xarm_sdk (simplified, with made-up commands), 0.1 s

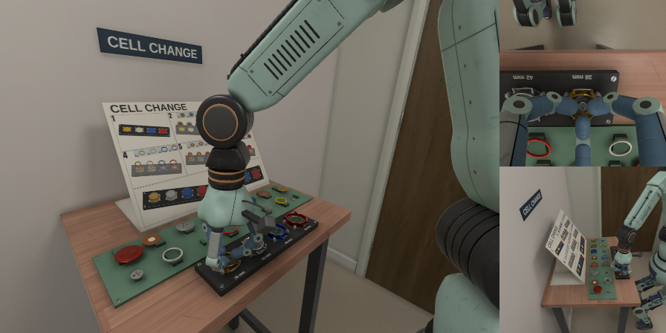R 296 179 886, 1 0 -100, 51 86 1, 14, tips 0 -15 132, 13 8 132, -13 7 133. Base. Camera 27 396 1179, 67 -67 -31, -70 -71 3
arm.set_servo_cartesian([295.7, 178.8, 886.4, 179.6, 0.1, 149.5])
arm.set_gripper_position(82)
arm.move_thumb(0.0, -15.3, 132.3)
arm.move_index(12.6, 7.6, 132.4)
arm.move_middle(-12.5, 7.4, 132.5)
base.move(0.0, 0.0, 0.0)

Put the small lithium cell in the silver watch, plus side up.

arm.set_servo_cartesian([296.0, 177.7, 889.9, 179.6, 0.1, 149.5])
arm.set_gripper_position(110)
arm.move_thumb(0.0, -20.4, 132.8)
arm.move_index(17.2, 10.2, 132.4)
arm.move_middle(-17.1, 9.9, 132.5)
base.move(-0.2, -0.1, 0.0)
